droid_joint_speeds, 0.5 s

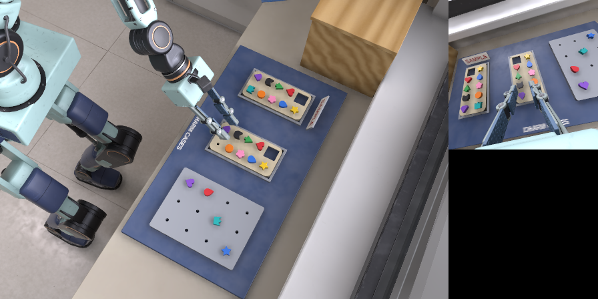R joints -76 38 -62 136 131 15 89, 509 103 69, 61 -7 -79, -12 -99 0, 32. Torso joints 299. Camera 672 -401 1098, -13 39 -91, 94 35 2

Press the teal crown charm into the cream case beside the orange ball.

[0.71, -0.10, -0.15, 0.01, -0.51, 0.61, -0.47, 0.77, 0.000]
